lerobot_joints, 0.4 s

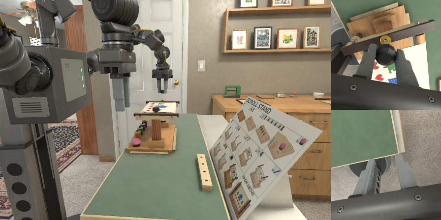R joints 153 52 -134 122 -82 35 -23, 399 -399 310, 0 0 -100, -15 -99 0, 31. L joints 127 24 -119 103 -71 29 36, 522 208 253, 0 0 -100, 79 -62 0, 30. Torso joints 714. Base. Camera 473 -824 399, 6 97 -24, 100 -6 -1
{"right_j1.pos": 153.3, "right_j2.pos": 52.3, "right_j3.pos": -133.7, "right_j4.pos": 122.0, "right_j5.pos": -81.5, "right_j6.pos": 34.5, "right_j7.pos": -23.1, "right_grip.pos": 28, "left_j1.pos": 126.8, "left_j2.pos": 24.4, "left_j3.pos": -119.1, "left_j4.pos": 102.6, "left_j5.pos": -70.5, "left_j6.pos": 29.5, "left_j7.pos": 36.5, "left_grip.pos": 28, "t1.pos": 713.9, "forward.pos": 0.0, "left.pos": 0.0, "turn_left.pos": 0.0}

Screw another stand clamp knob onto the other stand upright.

{"right_j1.pos": 153.3, "right_j2.pos": 52.3, "right_j3.pos": -133.7, "right_j4.pos": 122.0, "right_j5.pos": -81.5, "right_j6.pos": 34.5, "right_j7.pos": -23.1, "right_grip.pos": 28, "left_j1.pos": 124.2, "left_j2.pos": 25.0, "left_j3.pos": -119.3, "left_j4.pos": 104.0, "left_j5.pos": -69.3, "left_j6.pos": 26.3, "left_j7.pos": 37.6, "left_grip.pos": 0, "t1.pos": 713.9, "forward.pos": 0.0, "left.pos": 0.0, "turn_left.pos": 0.0}
